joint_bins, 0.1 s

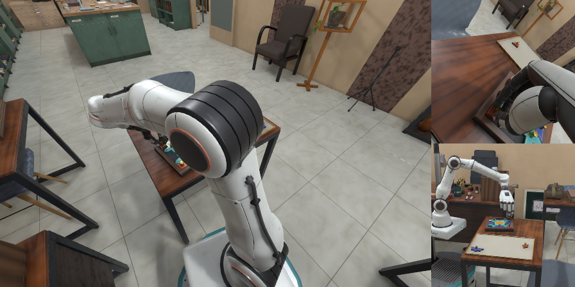R joints -31 15 101 -66 82 81, 596 158 69, 1 -3 -100, 56 -83 3, 4, tips 22 53 177, 34 77 178, 9 78 178, -14 58 89, -30 56 81. Torso joints 295. Base. Camera 15 127 612, 64 -26 -73, -37 -93 0

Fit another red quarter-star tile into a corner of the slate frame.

128 128 129 129 126 129 0 128 128 128 128 128 128 128 128 128 128 128 128 128 128 128 128 128 128 128
